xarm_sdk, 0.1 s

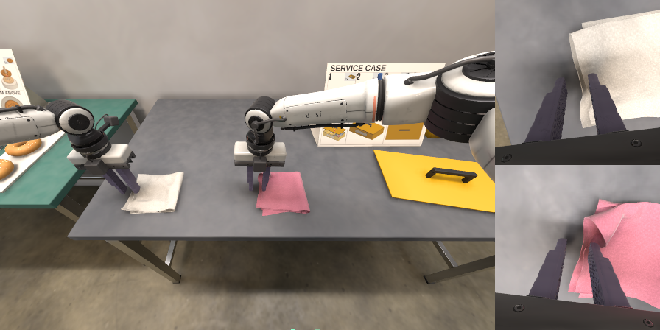R 489 -31 28, 0 0 -100, -2 -100 0, 30. L 478 372 28, 0 0 -100, 4 -100 0, 30. Base. Head 0 48. Camera 149 1 503, 67 0 -74, 0 -100 0
right.set_servo_cartesian([489.1, -30.7, 27.5, 179.9, -0.1, -1.3])
right.set_gripper_position(197)
left.set_servo_cartesian([478.2, 371.9, 27.6, -179.8, 0.1, 2.5])
left.set_gripper_position(197)
base.move(0.0, 0.0, 0.0)
head.move(0.1, 47.9)

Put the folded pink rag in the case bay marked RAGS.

right.set_servo_cartesian([489.0, -15.7, 45.5, 179.9, -0.2, -1.3])
left.set_servo_cartesian([477.2, 387.8, 47.6, -179.6, 0.0, 2.5])
base.move(0.1, -0.1, 0.0)
